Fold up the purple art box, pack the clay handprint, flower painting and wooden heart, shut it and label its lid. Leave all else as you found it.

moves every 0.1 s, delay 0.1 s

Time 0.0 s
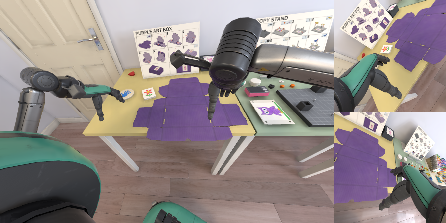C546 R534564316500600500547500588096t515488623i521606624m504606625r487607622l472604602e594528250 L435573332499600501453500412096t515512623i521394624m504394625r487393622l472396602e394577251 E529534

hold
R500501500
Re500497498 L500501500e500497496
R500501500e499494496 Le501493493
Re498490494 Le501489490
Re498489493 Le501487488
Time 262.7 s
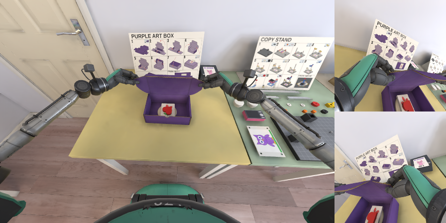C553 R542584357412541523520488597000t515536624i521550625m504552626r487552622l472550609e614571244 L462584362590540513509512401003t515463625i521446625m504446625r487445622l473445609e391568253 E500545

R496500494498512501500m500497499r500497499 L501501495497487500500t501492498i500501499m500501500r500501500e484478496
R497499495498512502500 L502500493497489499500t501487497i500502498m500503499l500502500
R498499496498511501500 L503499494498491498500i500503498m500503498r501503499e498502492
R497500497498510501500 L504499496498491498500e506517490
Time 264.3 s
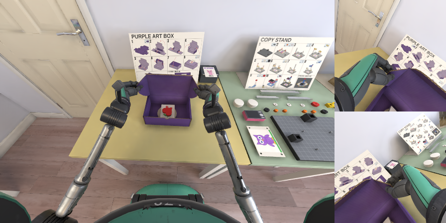C553 R534585346455534583587494550000t516537624i521552626m504551625r487550621l472549609e557602218 L470585351554534577580507441000t515459624i522445625m505445625r487445621l473448609e438601224 E500545

R477507489506514502500e474498493 L519507487505485497500t502492497i499507497r501501500e540501483
R484511487504508501500e496499493 L512510486503491498500i499506498e513499486
R491515486e515500494 L505514485e490499489
R495518485e524500495 L502517485e479499491
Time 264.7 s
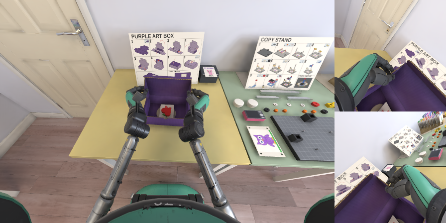C553 R528587342469526591594493534000t516537624i521553626m504551626r487549621l472549609e554601215 L475588346541527587589508456001t516460624i521444626m505445625r488447621l473448609e445601218 E500545

R496520486e525500496 L501519486e476498493
R497521488e525499498 L501521488e476497495
R497520491t499509497e522499500 L501519491e480497497
R498514495e513499500 L500514495e488498499
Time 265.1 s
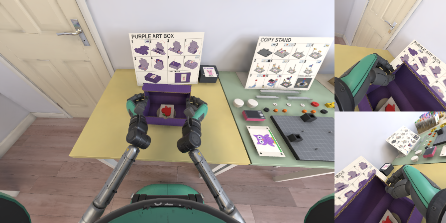C552 R528594336469526592594493534000t516537624i521554626m504551626r487549621l472549609e563601214 L475594340541526587589508456001t516460624i521443626m505445625r488447621l473448609e436600216 E500545

L501508499
hold
hold
hold
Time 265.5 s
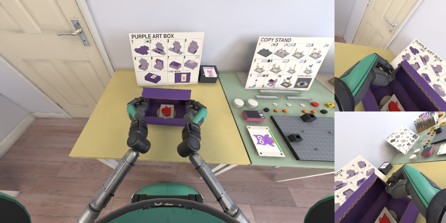C552 R528596335469526592594493534000t516537624i521554626m504552626r487549621l472549609e565601214 L475596339541526587589508456001t516460624i521443626m505445625r488447621l473448609e434600216 E500545

R498507500e504500502 L501507500
R498510498e508500503 L501510498
Re506500502 L501509499
hold
hold
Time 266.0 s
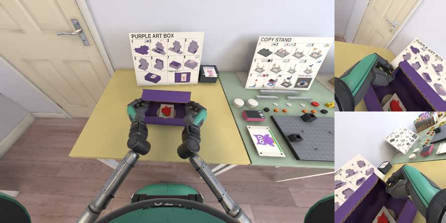C552 R527597334469526592594493534001t515537624i521554626m504552626r487549621l472549609e567600214 L475597338541526587589508456001t516460624i521442626m505445625r488447621l473448609e434600215 E500545

hold
R499504501t499507498i499492498m501498499 L499504501t501489496i499513495
R500504500t500502499i500497499m500499499 L498504501t502479492i499518493m500507497r500502499
R501504499t500499500i500501500m500501500r500501500l500501500 L498504501t503471486i498522490m500509496r500503499
R501503497t500499500i500502500r500502500l500502500 L498504501t503471486
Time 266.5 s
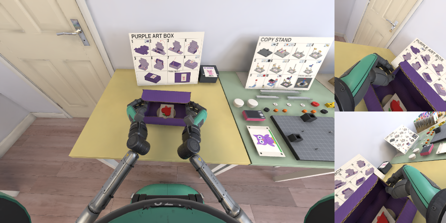C553 R528597334469526591594493534002t515536624i521553626m504552626r487549621l472549609e567600214 L474598338541526587589508456000t516459624i523443626m504445625r488447621l473448609e434600214 E500545

R503502489t500499500i500506501m500503500r500503500l500503500 L499503501m500510495
R507502481498499499500t500498500i500502499m500503500r500503500l500503500 L499502501r500501500
R523499481497498496500t500495500i500508499m500507500r500507500l499507500 L499502500
R537494489496496493500t500489499i500513498m500511499r500513500l499516500e540486486
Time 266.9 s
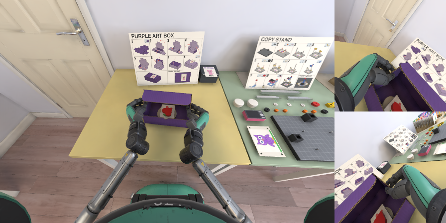C553 R529598329468527591593493535006t515534625i521555627m504554626r487551621l472552609e570599209 L474598338541527587589507455000t516458624i524445626m504446625r488450620l473448609e433600214 E500545

R534486503494493489500t499487498i500518499m500516499r500517501l500516500
R519480515493491486500t500483499i500517500m500518500r500519501l500518501
R508477522492490484500t500485500i500516500m500514500r500519501l500516500
R504476523492490484500t500494500i500510500m500512500r500514500l501512500
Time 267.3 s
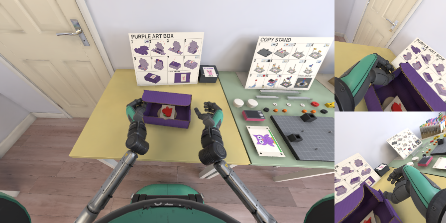C552 R541592330465541584587481546045t515514624i521574625m504573625r487572622l472572610e585595213 L474598338541527587589507455000t516459624i524446625m503447625r488450620l473448609e433600214 E500545

R505475523492491484500t500500501l501509499e522494540
R505476523492491484500t500502500
R505476523491490484500l500503500
R503476521491490485500
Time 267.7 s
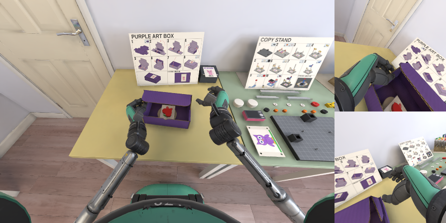C552 R543583340465559573573468560055t515511624i521582625m504582625r487583622l473583609e594592230 L474598338541527587589507455000t516459624i524446625m503447625r488450620l473448609e433600214 E500545

R496478514492490485500
R487480506492490484500
R482481501492490484500
R481481500492490485500
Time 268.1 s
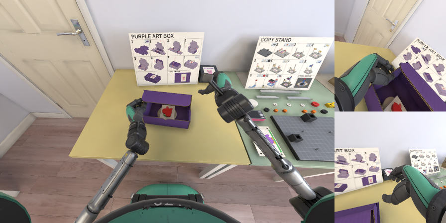C552 R541574344471574561556462574055t515512624i521582625m504582625r487583622l473584609e596587245 L474598338541527587589507455000t516459624i524446625m503447625r488450620l473448609e433600214 E500545

R481481500492490485500
R479482499492490485500e491486539
R473486497492491485500
R466492495492491485500
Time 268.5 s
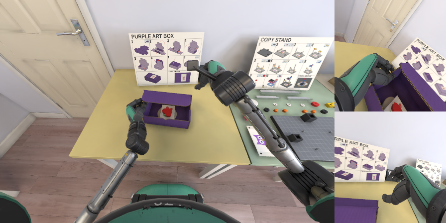C553 R533567343481586548536461585055t515512624i521582625m504582625r487583622l473584609e592582261 L474598338541527587589507455000t516459624i524446625m503447625r488450620l473448609e433600214 E500545

R455499491493491486500
R447505488493491487500 Li496520490m501508496r500501500
R444508487493492487500
R446509488494492488500e460491525
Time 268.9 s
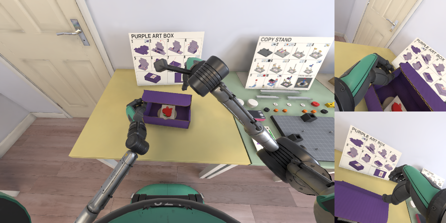C553 R514568339494593537517465592055t515512624i521582625m504582625r487583622l473584609e576580274 L474598338541527587589507455000t516459624i522445625m503447625r488450620l473448609e433600214 E500545

R459514492495494491500
R475518496497497495500
R490513499
R497505500
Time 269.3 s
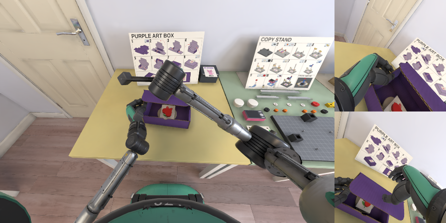C553 R499574335503595531507469595055t515512624i521582625m504582625r487583622l473584609e568578278 L474598338541527587589507455000t516459624i521446625m504447625r488451620l473448609e433600214 E500545

R500501500
hold
Lt501478490i499515493m501506497r500501500
L498502500t500492497i500505498m500502499
L498502499t500501500i500499500m500499500r500499500l500499500
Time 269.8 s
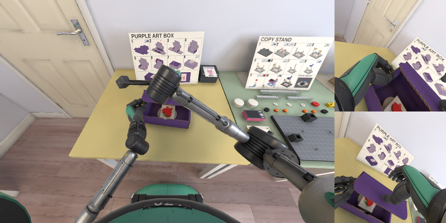C553 R499574335503595531507469595055t515512624i521582625m504582625r487583622l473584609e568579277 L474598338541527587589507455000t516459624i521445625m504446625r488451620l473448609e433600214 E500545

L498502499t500501500i500499500m500499500r500498500l500498500
L497502497t500501500i500498500m500498500r500497500l500497500
L493501490t499501500i500498500m500497500r500496500l500497500
L488500483t499505500i500494500m500494500r500492500l500494500
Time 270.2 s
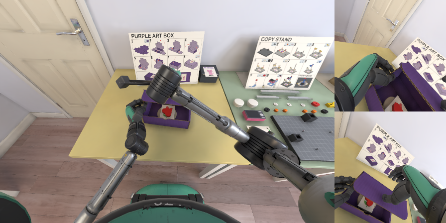C553 R499574335503595531507469595055t515512624i521582625m504582625r487583622l473584609e568579277 L473598337541528587589507455003t516462625i521444625m504445625r488449620l473446609e432599212 E500545

L478499487502504503500t499509499i500492500m500492500r500489501l500492500
L471498496503509507500t499509499i500494500m500493500l500493500e456484493
L470498506504513510500r499493501l500493500
L474498513504515511500t500502500l499494500
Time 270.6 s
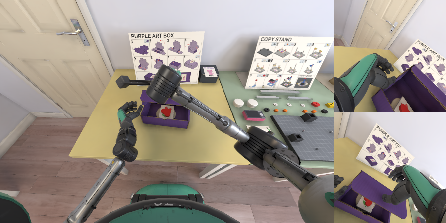C552 R499574335503595531507469595055t515512624i521582625m504582625r487583622l473584609e568579277 L464598333547528584584514448020t515471624i521436625m504437625r488439621l473438609e417594209 E500545

L484499515504516512500t500499500r500497500
L493499515504515512500
Rt500499501 L498500514504515512500r500499500
L499500514504515512500
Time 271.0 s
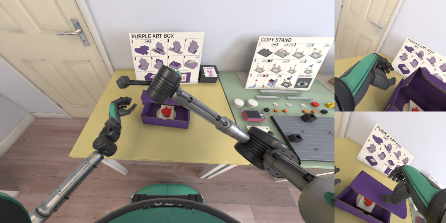C553 R499575335503595531507469595055t515512624i521582625m504582625r487583622l473584609e568579277 L458598339559533573567531432020t515471624i521436625m504436625r488435621l472433609e404587215 E500545

L499500514504515512500
R500500500500499500500 L499499515503515511500
L499499515503516511500
L499499514504516512500
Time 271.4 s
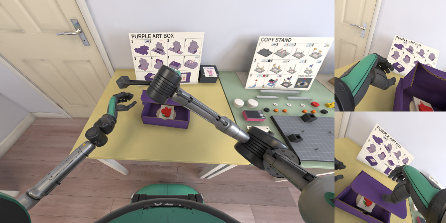C553 R499575335502595531506469595055t515512625i521582625m504582625r487583622l473584609e568579277 L458598345568540561544544422020t515471624i521436625m504436625r487435621l472433609e397583223 E500545

L499499514505515512500
Rt500499499 L500499514504515512500
L500499515504515512500
L500499515504515512500e502499522
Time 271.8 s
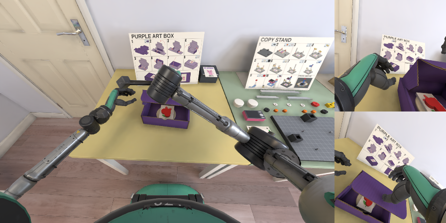C553 R499575335502595531506469595055t515512625i521582625m504582625r487583622l473584609e568579277 L458598350573550547517554417020t515471624i521436625m504436625r487435621l472433609e395581232 E500545

L500500514504515511500e505500523
Rt500499500 L500499514504515511500e504497525
L501498514504515512500e504495528
L502499514504516512500e505495529
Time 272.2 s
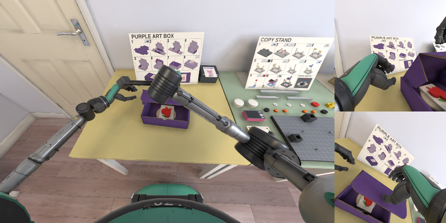C552 R499575335502595531506469595055t515512624i521582625m504582625r487583622l473584609e568579277 L458599356573559534490559420020t515471624i521436625m504436625r487435621l472433609e397580242 E500545

L504501514504516512500
L507503513504515512500
L510503512504515512500
L511503511504515512500
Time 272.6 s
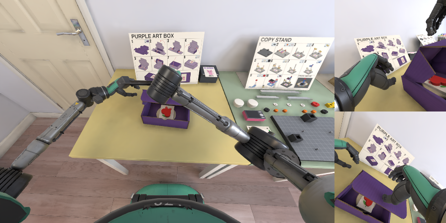C553 R499575335502595531506469595055t515512624i521582625m504582625r487583622l473584609e568579277 L459600360569569523465559427020t515471624i521436625m504436625r487435621l472433609e400578252 E500545

L511503511504515512500
L511503512504515512500
L511503512504515512500
L511504511504515512500
